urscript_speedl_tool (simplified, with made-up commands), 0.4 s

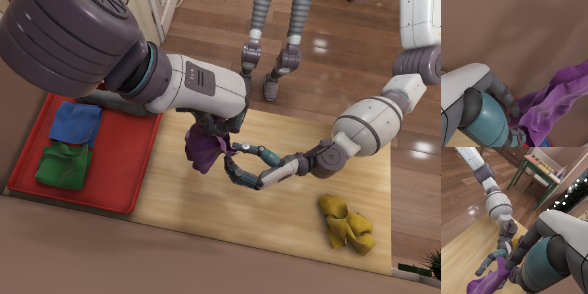R -2 392 170, 0 100 1, 100 0 -3, 0, tips 17 52 152, 30 63 154, 4 58 153. L 58 632 171, -86 7 51, 52 0 86, 22, tips 21 -37 153, 30 -79 155, 6 -79 155. Base. Camera 765, 3 96 29, 100 -3 0

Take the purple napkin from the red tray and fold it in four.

right: speedl(in_tool([0.000, 0.000, 0.000, 0.00, 0.00, 0.00]), a=5)
right: rq_move(255)
right: set_thumb([0.000, 0.000, 0.000])
right: set_index([0.000, 0.000, 0.000])
right: set_middle([0.000, 0.000, 0.000])
left: speedl(in_tool([0.026, 0.002, 0.014, 0.00, 0.00, 0.00]), a=5)
left: rq_move(207)
left: set_thumb([0.000, 0.000, 0.000])
left: set_index([0.000, 0.000, 0.000])
left: set_middle([0.000, 0.000, 0.000])
set_base([0.000, 0.000, 0.000])
